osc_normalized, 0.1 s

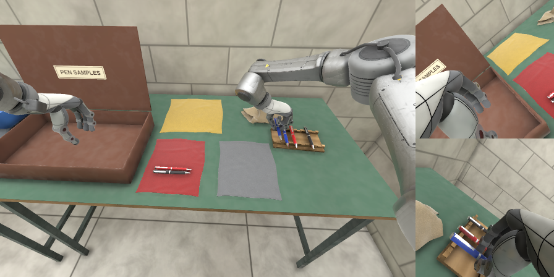R 672 -364 891, -3 -21 -98, -17 -96 21, 8, tips 16 38 134, 25 62 135, 7 61 135, -11 46 60. L 552 291 1032, 0 0 -100, -97 26 0, 39, tips 14 -23 134, 25 -78 136, 6 -78 135, -11 -79 131. Base. Camera 135 -9 1372, 72 -9 -69, -12 -99 0

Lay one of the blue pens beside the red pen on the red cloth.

[-0.015, 0.064, 0.043, 0.015, 0.010, 0.103, 1.00, 0.000, -0.001, 0.006, 0.000, 0.000, 0.000, 0.000, 0.000, 0.000, 0.000, 0.000, 0.000, 0.000, 0.000, 0.000, 0.000, 0.000, 0.000, 0.24, 0.000, 0.000, 0.000, 0.000, 0.000, 0.000, 0.000, 0.000, 0.000, 0.000, 0.000, 0.000, 0.000, 0.000, 0.000]
